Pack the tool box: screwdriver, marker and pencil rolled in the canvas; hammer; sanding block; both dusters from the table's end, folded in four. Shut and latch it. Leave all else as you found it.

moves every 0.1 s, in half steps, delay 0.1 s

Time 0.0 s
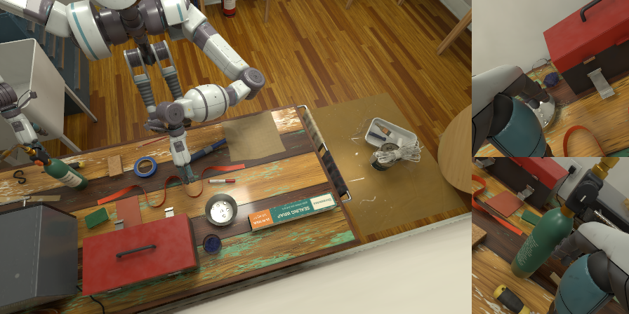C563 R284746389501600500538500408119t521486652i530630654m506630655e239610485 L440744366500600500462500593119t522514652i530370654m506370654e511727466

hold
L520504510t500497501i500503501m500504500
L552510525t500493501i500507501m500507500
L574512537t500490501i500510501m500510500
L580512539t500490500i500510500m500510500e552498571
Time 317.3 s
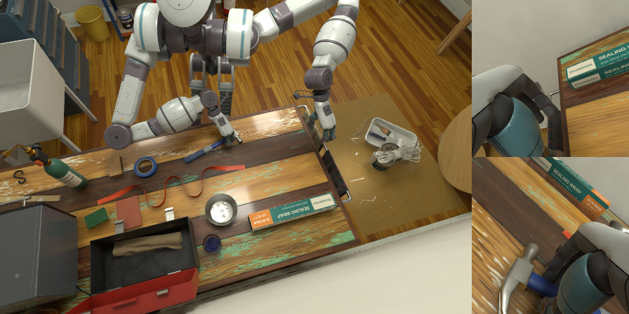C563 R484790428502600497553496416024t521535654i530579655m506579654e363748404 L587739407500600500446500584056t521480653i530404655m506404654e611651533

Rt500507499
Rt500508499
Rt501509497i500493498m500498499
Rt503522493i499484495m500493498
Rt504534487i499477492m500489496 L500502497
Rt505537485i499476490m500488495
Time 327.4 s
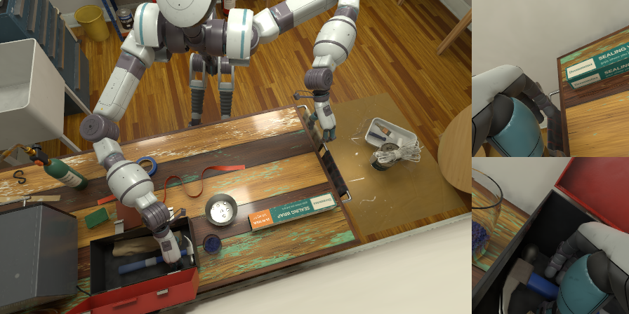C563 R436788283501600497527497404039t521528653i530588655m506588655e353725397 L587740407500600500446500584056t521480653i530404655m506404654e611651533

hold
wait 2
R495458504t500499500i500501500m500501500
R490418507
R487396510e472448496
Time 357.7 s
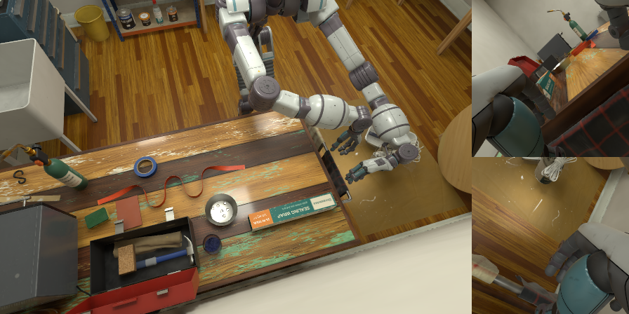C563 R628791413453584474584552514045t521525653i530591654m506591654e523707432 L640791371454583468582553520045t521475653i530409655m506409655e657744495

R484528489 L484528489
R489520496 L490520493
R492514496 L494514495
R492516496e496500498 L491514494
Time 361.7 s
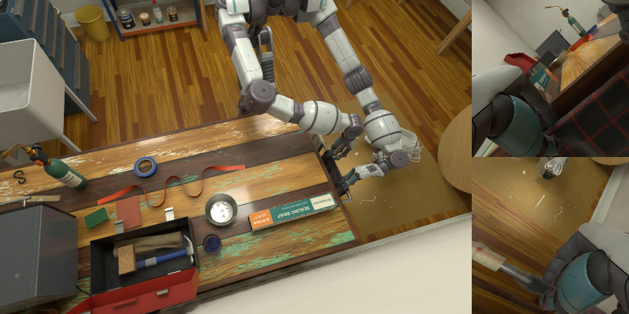C563 R624798411453584474585552514014t521543654i529577655m505579655e520710431 L635798368454583468582553520015t521460654i531424656m505425656e651744490

hold
hold
hold
hold
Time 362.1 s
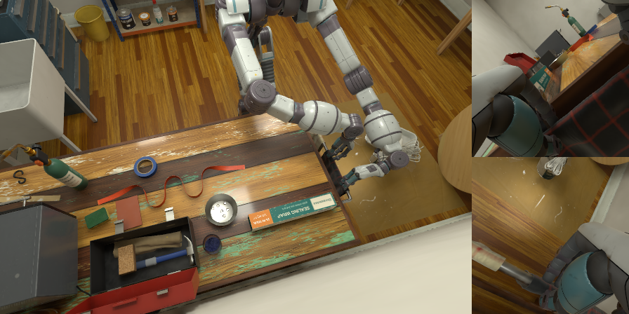C563 R624798411453584474585552514014t521543654i529577655m505579655e520710431 L635798368454583468582553520015t521460654i531424656m505425656e651744490

hold
hold
hold
hold
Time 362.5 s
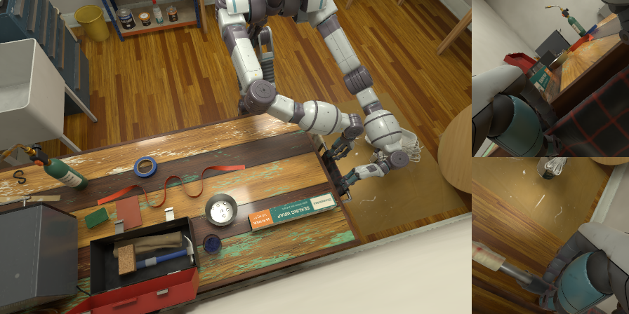C563 R624798411453584474585552514014t521543654i529577655m505579655e520710431 L635798368454583468582553520015t521460654i531424656m505425656e651744490

hold
R499500498 L503504500
R500498500 L504502502
R502498499
R503496500 L505500504
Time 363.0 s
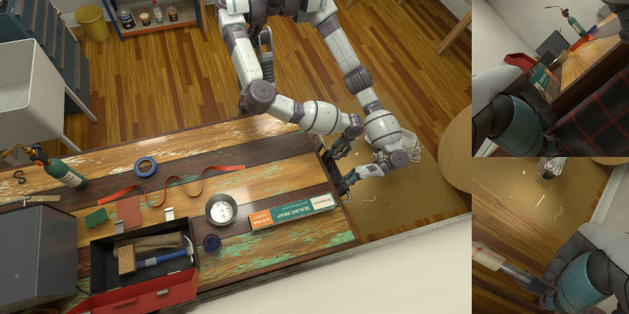C563 R624798411453584474585552514013t521544654i529577655m505578655e520710431 L635798368454583468582553520014t521459654i531424656m505425656e652744490

R501496502 L505498504
R501496502m500496499 L505500504
R503498500i500495499 L504502502i499508498m500503499
R503498500 L504502502t501496499
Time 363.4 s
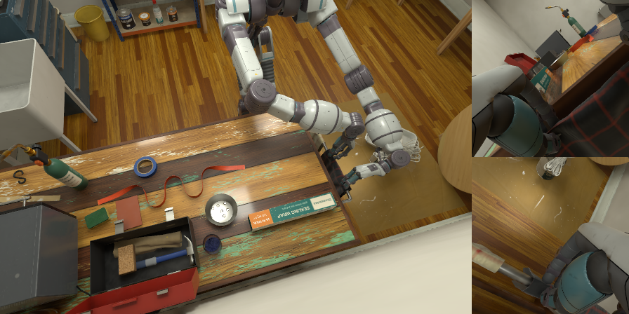C563 R625797411453584474585552514006t521548653i529574655m505575654e521709431 L636797369454583468582553520007t521455653i530426656m506429655e652744491

Rt500503499 L504500502
R501498502t500503499 L505500504t500497499
R503496500i500497499
R504496502 L504500502
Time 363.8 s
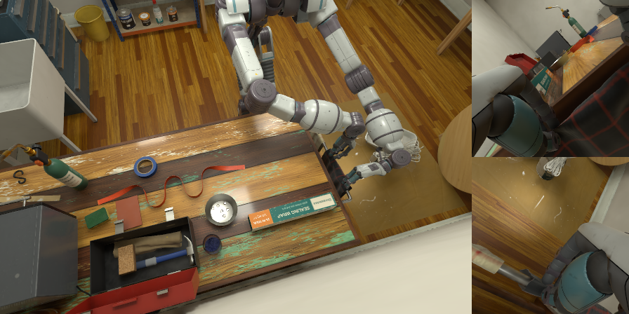C563 R625796411453584474585552514002t521551652i529572654m506574654e521709431 L637796369454583468582553520002t522452652i530429655m506431654e653745491

R504496502 L502500503t500499500
R503496500 L502500503
R503496500 L502498503m500501500
R502496503 L503496500t500498500i500503499
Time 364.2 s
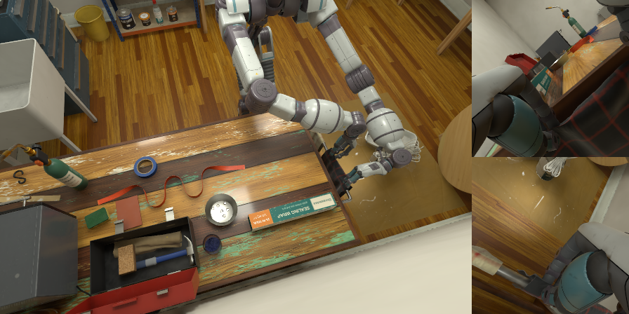C563 R626795411453584474584552514001t521551652i530571654m506574654e521708431 L637795370454583468582553520000t521452652i530432654m506431654e654745492

R502496503 L503496500
R503496500 L501496502
Li500503499m500501499
hold
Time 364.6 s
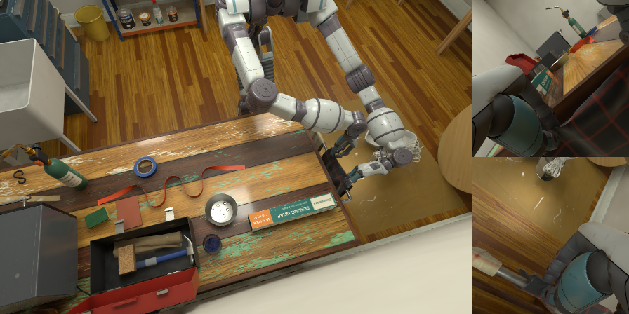C563 R626794412453584474584552514001t521551652i530571654m506574654e522708431 L638795370454583468582553520000t521452653i530432654m506431654e655745493

Lt500498499
Lm500501500
hold
hold
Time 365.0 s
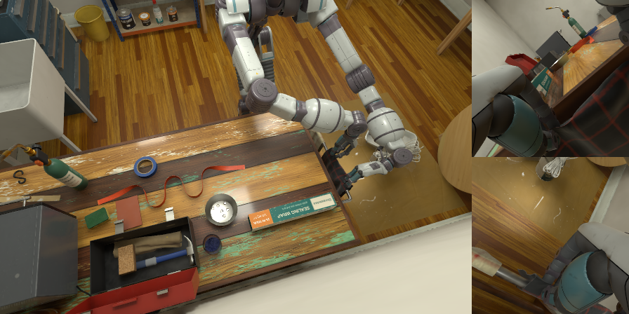C563 R626794412453584474584552514001t521551652i530571654m506574654e522708431 L638795370454583468582553520000t521452652i530432654m506432654e655745493

hold
hold
R498500501 Le506496501
hold
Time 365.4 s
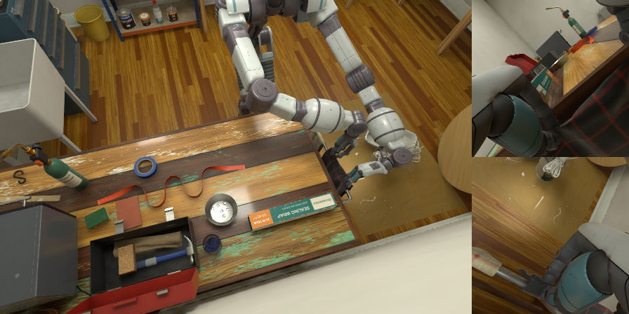C563 R626794412453584474584552514001t521551652i530571654m506574654e522708431 L638795370454583468582553520000t521452652i530432654m506433654e655744493

L500498500
hold
hold
hold
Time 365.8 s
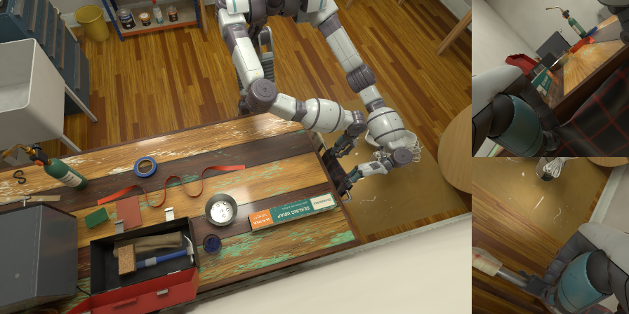C563 R626794412453584474584552514001t521551652i530571654m506574654e521708431 L638794370454583468582553520000t521452652i530432654m506433654e655744493

hold
hold
R500498500t501503499i500497499m500498499 Lt501495499i500504499
R501496502t502512496i500492497m501496498 L501498502t502486496i500510497m501504499
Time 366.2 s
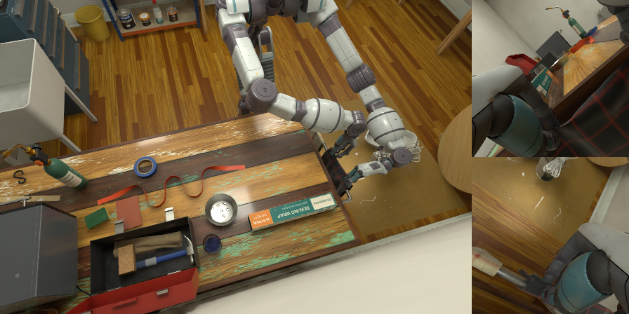C563 R626794412453584474584552514000t521551652i530571654m505574654e521708431 L638794370454583468582553520000t521452652i530432654m506433654e655744493

R503496500t503521491i500486494m501493497 L501496502t503477491i499516493m501507497
R504496502t503523490i500484494m501493497 L504494502t503473489i499519492m501508496
R505490504t503523490 L506490505
R509484506 L509486506
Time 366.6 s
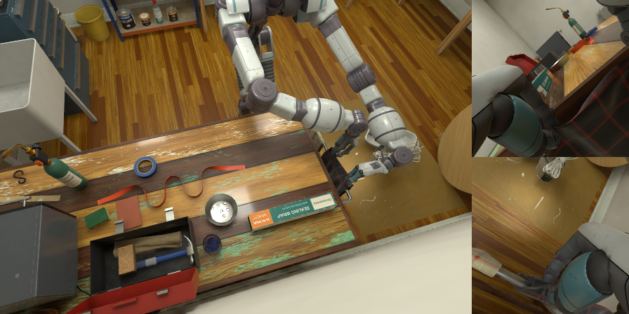C563 R627793412453584474584552514000t522555651i531571654m507570652e522707431 L639793370454583468582553520000t522451653i531432655m506435653e657744494

R510482507i498483493m500495498 L509482506m500507497
R509482506t503522490 L508482507
R505488504 L506490505i498520491
R503496500 Lt502473488
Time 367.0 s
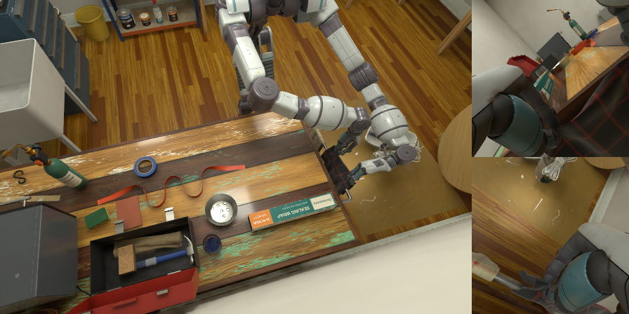C563 R629789413453584474584552514000t521555651i530571654m506569652e523706432 L640790372455583468582553520000t523451653i531432655m506436653e659744496

hold
hold
hold
hold
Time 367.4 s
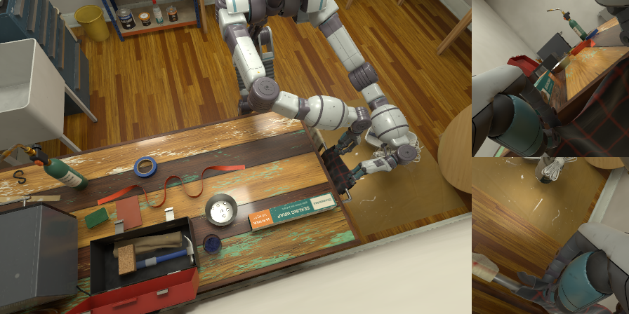C563 R629789413453584474584552514000t521555651i530571654m506569652e524706432 L640790372454583468582553520000t523450652i532432655m506437653e659744496

hold
hold
hold
hold
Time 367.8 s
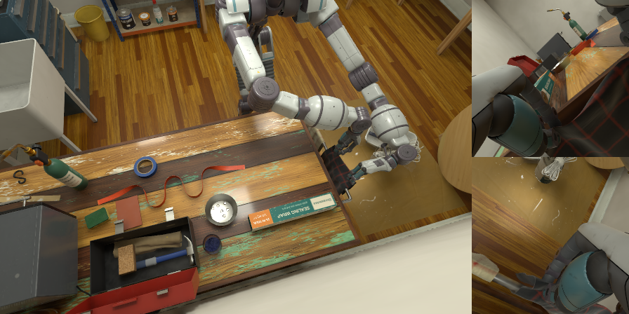C563 R629789413453584474584552514000t521555651i530571654m506569652e524706432 L640790372454583468582553520000t523450652i532432655m506437653e659744496

hold
hold
R496482501502498493500 L494482499502500493500
R490464500504498489500e463484485 L492464499506498488500
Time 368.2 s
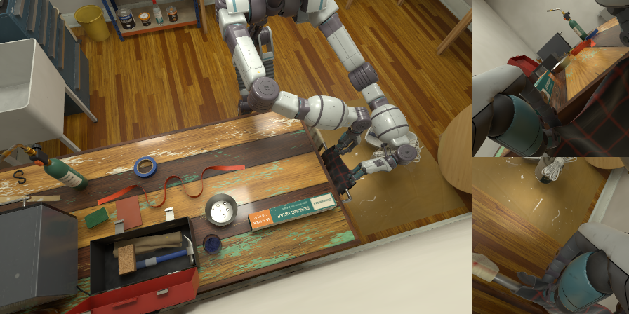C563 R629788413454585474585550515000t521555651i530571654m506569652e522706431 L640789372456584469583551521000t523450652i532432655m506437653e659744496

R486456501505498486500e452482484 L487454500506498485500
R487458503506498485500e453490485 L488458501506498485500
R488460501508498484500e452494486 L490458500506498485500
R490462500506498485500e453494488 L490460497506498485500
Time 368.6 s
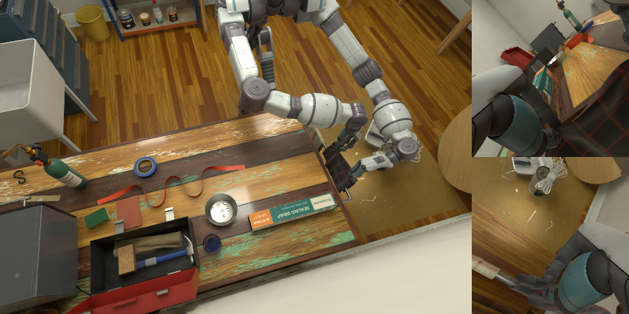C563 R626779414465591477590540518000t521555651i530571654m506569652e512703428 L638779372467590472588540525000t523450652i532432655m506437653e665740499

R489460499506498485500e457496490 L490458497505498486500
R488458501506498485500e456498491 L489458499506498488500i497520492
R490456503506498485500e458496492 L490454503507498487500
R488458507507498487500e460496493 L488456507509500486500
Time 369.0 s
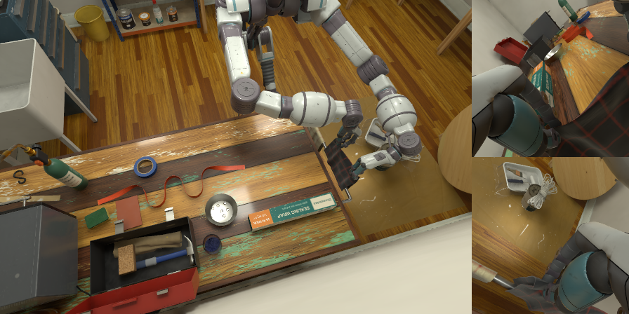C563 R624770414476595480594528521000t521555651i530571654m506569652e502702426 L636771372477594476591529528000t522450652i533433655m506437653e668734499

R488454507509498486500e458496494 L490452507507500487500
R489454509509498486500 L489452509507500487500
R488456507507498487500 L489454509507498487500
R489456509506496485500 L488454507509498486500e512460493
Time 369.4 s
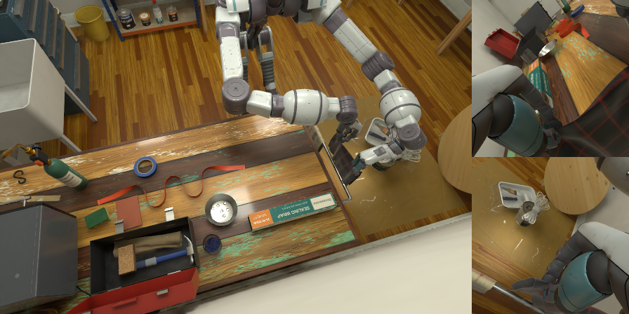C563 R622760416486598485596517524000t521555651i530571654m506569652e493701425 L634761374487597482594518530000t522450652i533434655m506437653e671727498

R488454507506496485500 L489452506509500486500
R486458508507498487500 L486456508507500487500
R473472511508498491500 L470472510506500491500
R457490513e450502500 L457488513504500495500
